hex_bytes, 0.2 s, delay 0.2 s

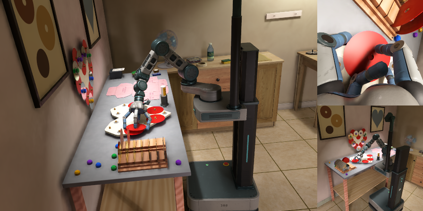R -201 763 1403, -13 71 -69, -99 -9 10, 115, tips 0 -67 157, 28 0 157, 0 67 158, 24 0 98. Base. Camera 793, -4 41 91, 100 9 0

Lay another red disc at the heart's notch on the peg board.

8008008008008008006358008227FF8008008008007F1800800800800800800800
